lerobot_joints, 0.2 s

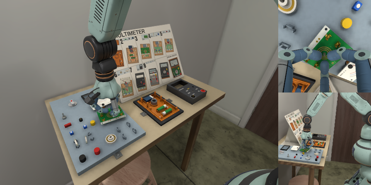R joints -16 40 103 -3 31 12, 467 143 23, 0 0 -100, 99 12 0, 13, tips 0 -15 133, 13 7 132, -12 7 132. Torso joints 290. Camera 33 255 399, 73 -40 -55, -49 -87 -1
{"j1.pos": -16.2, "j2.pos": 40.0, "j3.pos": 102.6, "j4.pos": -3.5, "j5.pos": 30.8, "j6.pos": 12.3, "grip.pos": 9, "thumb_x.pos": 0.0, "thumb_y.pos": -14.9, "thumb_z.pos": 132.6, "index_x.pos": 12.7, "index_y.pos": 7.1, "index_z.pos": 132.4, "middle_x.pos": -12.3, "middle_y.pos": 7.1, "middle_z.pos": 132.5, "t1.pos": 290.0}

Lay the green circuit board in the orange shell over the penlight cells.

{"j1.pos": -16.1, "j2.pos": 40.5, "j3.pos": 102.7, "j4.pos": -3.5, "j5.pos": 30.1, "j6.pos": 12.3, "grip.pos": 10, "thumb_x.pos": 0.0, "thumb_y.pos": -14.9, "thumb_z.pos": 132.7, "index_x.pos": 13.6, "index_y.pos": 7.4, "index_z.pos": 132.8, "middle_x.pos": -12.4, "middle_y.pos": 7.4, "middle_z.pos": 132.8, "t1.pos": 290.0}
